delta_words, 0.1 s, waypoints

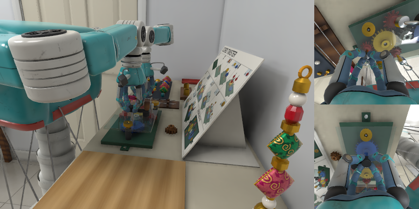R -70 224 583, 0 100 1, -61 0 79, 15, tips 0 -15 123, 14 0 122, 0 14 121, -15 0 122. L -49 235 744, 0 100 0, 31 0 -95, 10, tips 0 11 122, 13 0 122, 0 -12 122, -11 0 122. Base. Camera 314, 1 34 94, 100 -3 0

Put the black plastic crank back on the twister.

R down 8 tipaway 0 close 14t500530477i462498468m500464468r538499466 L down 7 near 1 close 10t501474480i464500468m502537467r534500470 B500500500
